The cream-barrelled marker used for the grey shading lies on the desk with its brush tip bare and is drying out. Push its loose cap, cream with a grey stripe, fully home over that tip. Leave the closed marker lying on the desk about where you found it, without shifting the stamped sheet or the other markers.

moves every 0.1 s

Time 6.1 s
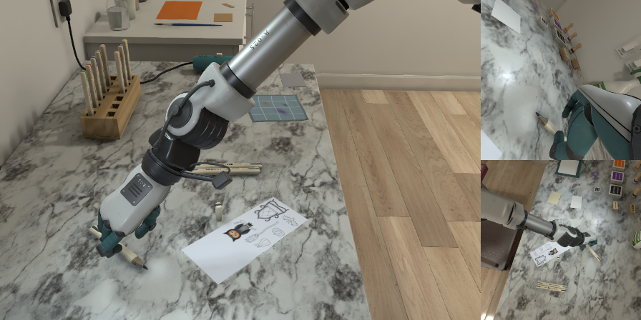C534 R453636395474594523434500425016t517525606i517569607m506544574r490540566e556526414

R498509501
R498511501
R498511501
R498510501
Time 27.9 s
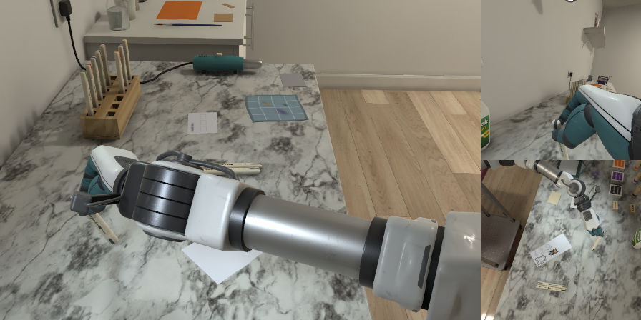C534 R443607387444580522477460589001t516534624i516555625m506545562r489543556e570571320

R496504482520476490500
R498507482520476491500
R500508483520476491500
R503511486521476490500
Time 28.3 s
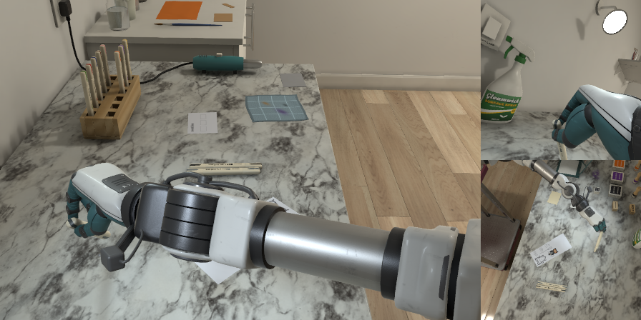C534 R442611380448581527444444560001t516534624i516555625m506545562r489543556e573568316

R506511488520477490500t500517494
R508513490521476490500
R510512492521476489500
R511513495520476489500
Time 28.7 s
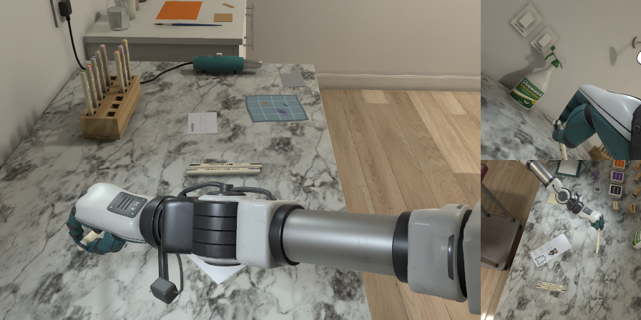C534 R444616376450580533423441525001t515535624i516556625m506545562r489543556e574559316

R512513497520476490500
R514514501520476490500
R515513504519477490500
R515512508519477489500
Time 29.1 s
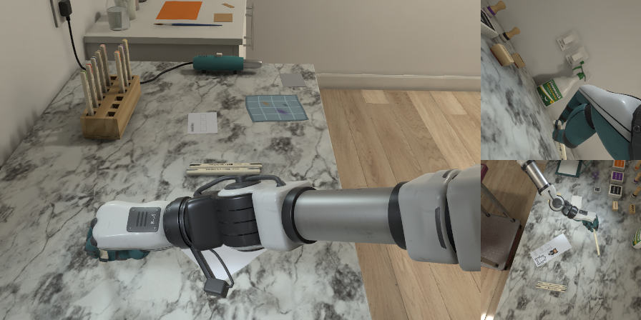C534 R450623376449576539414455477001t515535624i516556625m506545562r489543556e572551320

R515512510519477489500e491494512
R515512514519477490500
R514513514519478491500
R513513516518480491500
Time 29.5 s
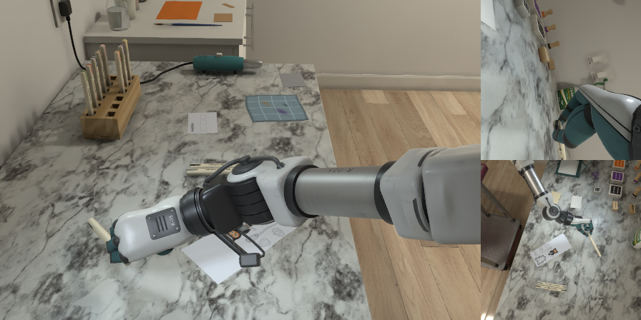C534 R456628382446572543423478440001t515535624i516556625m506545562r489543556e569551323

R512515516516482491500
R510515515513484493500
R507515513510487494500
R504515508507492496500e493516505
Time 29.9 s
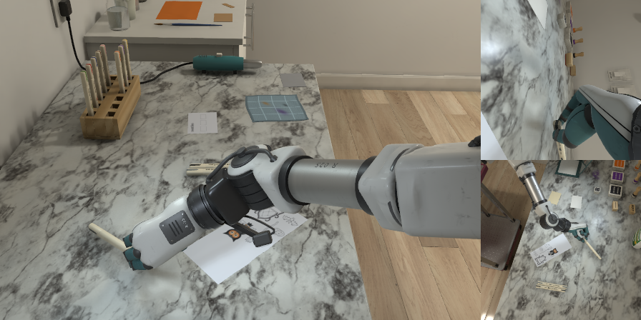C534 R459635387444570544436497423001t515535624i516556625m506545562r489543556e565554327

R503514504504496498500
R502510502
R501505501
hold
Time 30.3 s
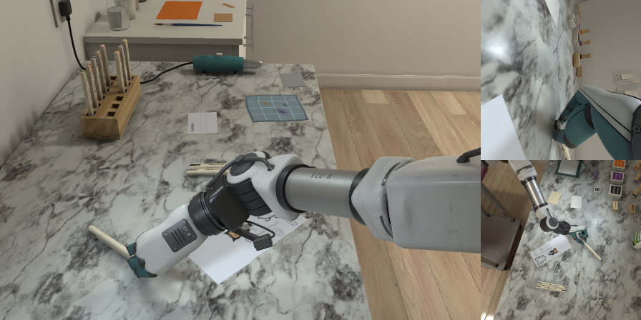C534 R460639388444569545437499422001t515535624i516556625m506545562r489543556e564559328

hold
R501498500
hold
Rt501512496i502487495
Rt501504499i501496499
Rt500499500i500501500
Rt500497500i500503500
Rt500495500i499505500
Rt500494500i499508499m500499505r500498504
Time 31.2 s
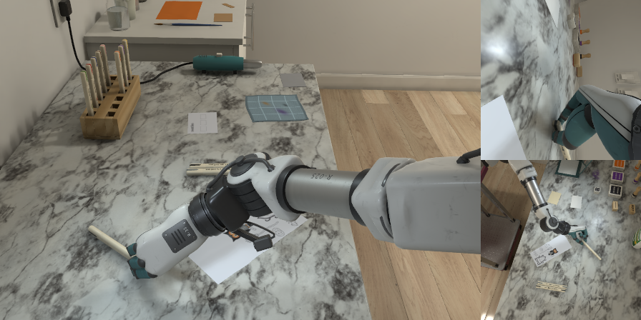C534 R460639388444569545437499422006t515531624i516559626m506545562r489543556e564559328

Rt500497500i499506500m500499504r500499505
Rt500500501m500499507r501499505
Rt500498500i500504500m500500503r501499506
R502494499t500498500m500498505
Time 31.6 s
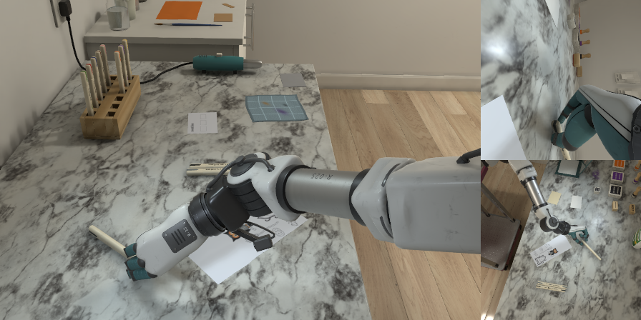C534 R460639388444569545437499422011t515528625i515565625m507544569r490541562e564559328

R504488497t500496500i500505500m500499504r500499504
R506478495t500496500
R509469494t500494500i499506500m500500502e510479493
R512458491t500494500i500505500m500501502r500500501e515470490
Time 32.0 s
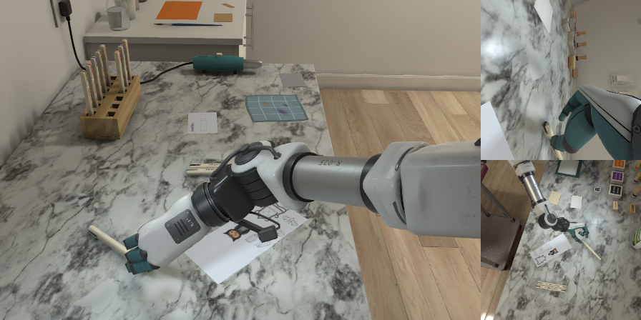C534 R462632386444569545437499422018t515523624i515571625m507543573r490540565e567553326

R514451489i500504500e519463490
R515446489t500493500i500507500e521457492
R515448490t500495500i500505500e522459494
R514452490t500493500i500506500e522463496
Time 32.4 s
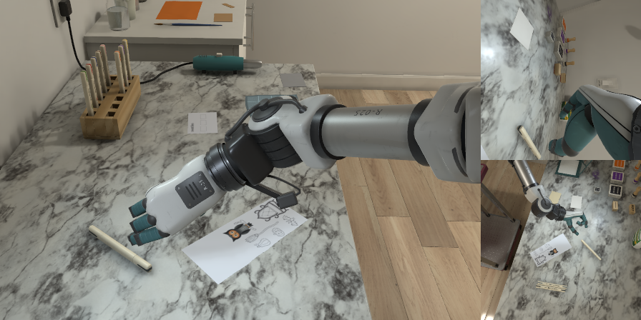C534 R467612382443569545437499422030t515516624i515578625m507544574r490540566e575537322

R512458491i500504500e520468497
R508471494
R506480495
R503489498
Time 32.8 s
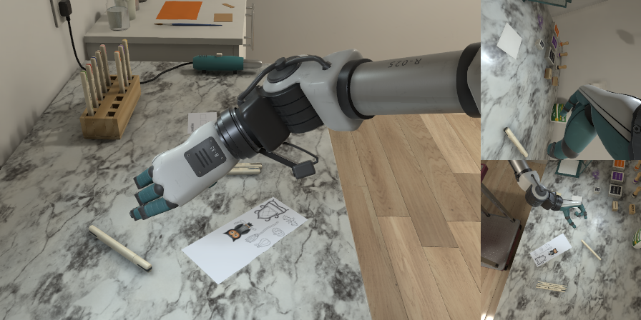C534 R471599379444569545437499422036t514512624i515582625m507544574r490540566e582526321

hold
hold
hold
hold
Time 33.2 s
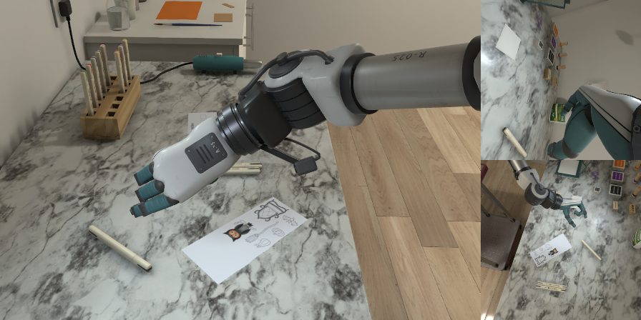C534 R471598379444569545437499422036t515512624i515582625m507544574r490540566e582525321

hold
hold
hold
hold
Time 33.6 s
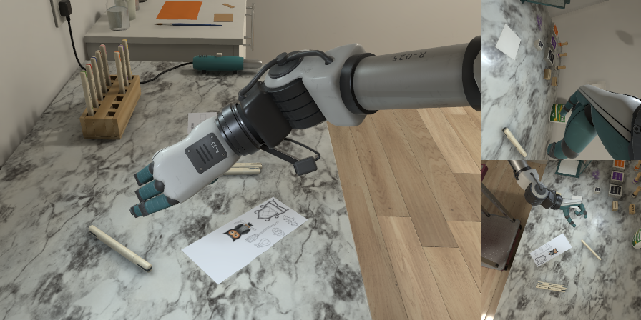C534 R471598379444569545437499422036t515512624i515582625m507544574r490540566e582525321

done
